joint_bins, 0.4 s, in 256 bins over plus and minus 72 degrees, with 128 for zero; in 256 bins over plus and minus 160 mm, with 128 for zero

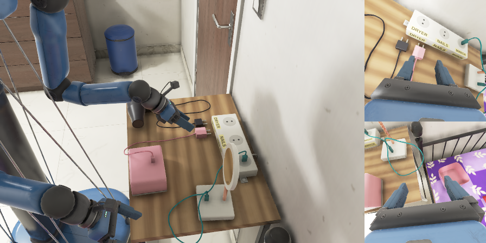R joints 10 -27 131 19 -60 151, 424 -212 97, 72 16 -67, 26 -97 5, 94. L joints -2 -18 123 -13 -60 -143, 478 243 84, 71 17 -69, 44 -86 24, 54. Torso joints 642. Base. Camera 635 -596 907, -15 71 -69, 98 21 0

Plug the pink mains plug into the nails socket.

128 128 128 128 128 128 255 128 131 118 116 137 114 145 128 128 128 128
